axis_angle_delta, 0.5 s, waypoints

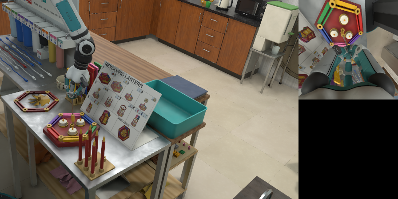R 457 -203 1007, -14 14 -98, -24 96 18, 0, tips 0 -6 146, 8 -3 147, 4 8 150, -4 7 146, -6 -1 145. Base. Camera -258 -1159 1715, 70 51 -50, 65 -75 14

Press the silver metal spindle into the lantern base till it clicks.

position: 0.0 0.0 0.4; rotation: -0.37 -0.92 -0.12 0.1; gripper: 1.9; thumb: 0.0 1.8 -1.2; index: -2.5 0.9 -1.9; middle: -1.8 -2.7 -2.3; ring: 1.4 -2.1 -1.8; little: 2.2 0.6 -1.7
base: 0.0 0.0 0.0
